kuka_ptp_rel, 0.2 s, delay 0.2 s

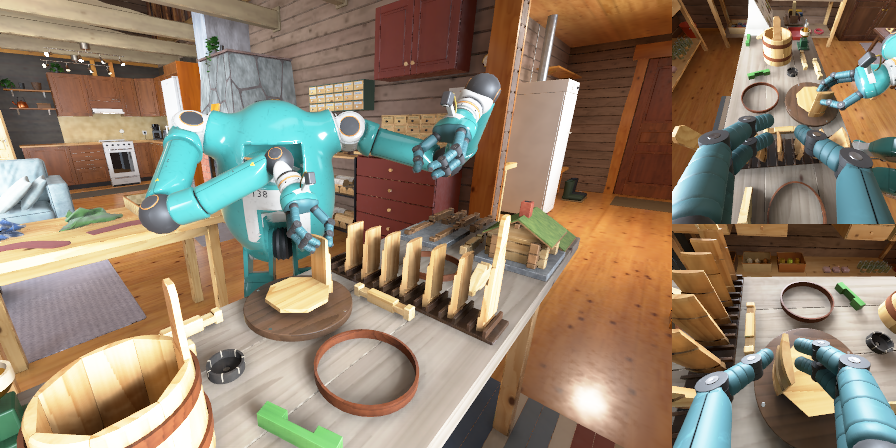R joints 63 18 -57 118 16 -93 142, 442 99 126, 68 34 -65, 52 -85 11, 22, tips 0 -20 145, 12 19 146, -12 19 146. L joints 32 68 14 105 -75 86 -120, 457 317 278, 39 -67 -64, -87 -50 -1, 22, tips 0 20 145, 12 -19 147, -12 -19 147. Torso joints 480. Base. Camera 1045 46 364, -94 14 -31, 15 99 -1

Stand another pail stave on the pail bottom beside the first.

R: PTP_REL {A1 0.65, A2 2.39, A3 4.56, A4 1.51, A5 8.35, A6 4.11, A7 -5.01}
R: GRIP(22.5)
L: PTP_REL {A1 0.03, A2 -0.01, A3 -0.02, A4 -0.05, A5 0.00, A6 0.01, A7 -0.03}
L: GRIP(22.7)
